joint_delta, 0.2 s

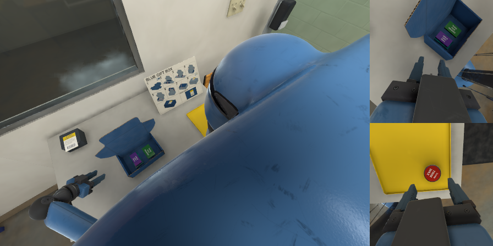R joints 82 7 87 13 -90 -72, 187 -623 96, 24 -4 -97, -16 -99 0, 81. L joints 14 -1 107 37 -100 -75, 459 174 190, 20 -56 -80, -94 -34 1, 39. Torso joints 795. Base. Head -49 62. Camera 72 -49 922, 31 -35 -88, -75 -66 0

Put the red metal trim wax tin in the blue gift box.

R499501495499505500500 L499500501500500501500 B500500500 E501500
